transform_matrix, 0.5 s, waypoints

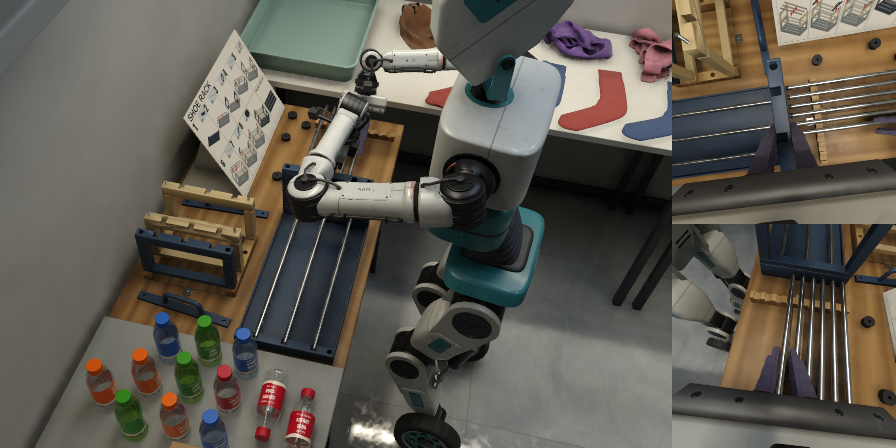R 422 -246 778, -8 51 -85, 99 15 0, 18. L 420 -3 872, 21 3 -98, 15 -99 0, 24. Base. Camera -28 1222 2174, 21 -63 -75, -93 -37 4
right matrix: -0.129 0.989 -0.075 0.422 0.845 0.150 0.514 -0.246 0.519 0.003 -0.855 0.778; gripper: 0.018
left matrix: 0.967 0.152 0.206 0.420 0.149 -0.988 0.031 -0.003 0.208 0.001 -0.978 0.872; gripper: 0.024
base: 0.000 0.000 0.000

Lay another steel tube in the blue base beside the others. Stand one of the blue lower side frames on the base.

right matrix: -0.129 0.989 -0.076 0.423 0.845 0.150 0.514 -0.246 0.520 0.002 -0.854 0.778
left matrix: 0.965 0.152 0.213 0.420 0.148 -0.988 0.034 -0.002 0.215 -0.001 -0.977 0.858; gripper: 0.000
